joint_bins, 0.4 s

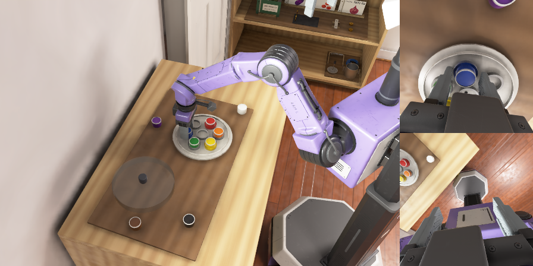R joints 168 -7 45 50 64 -157 112, 359 6 450, 0 0 -100, 0 -100 0, 94. L joints 150 10 -24 97 21 -60 24, 484 439 46, 0 0 -100, 59 -80 0, 50. Torso joints 595. Base. Camera -292 965 1096, 53 -40 -75, -60 -80 0

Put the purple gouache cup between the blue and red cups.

127 127 128 126 129 126 129 255 113 136 131 81 137 91 143 135 128 128 128 128
